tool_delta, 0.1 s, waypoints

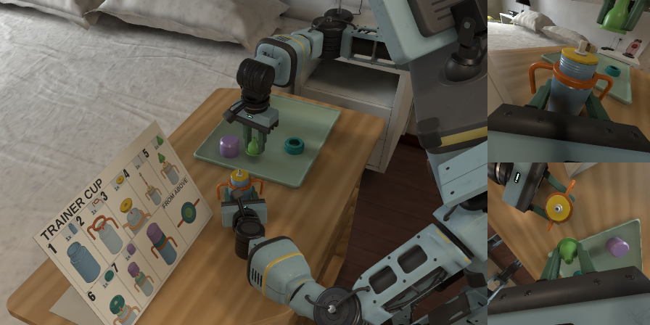R 32 833 1065, 0 100 1, -82 0 57, 31. L -7 948 1010, -12 18 98, 99 0 12, 59. Base. Camera 996, 0 64 77, 100 0 0

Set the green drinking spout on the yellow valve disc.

R529499493500501500494 L500500500499499501491 B500500500
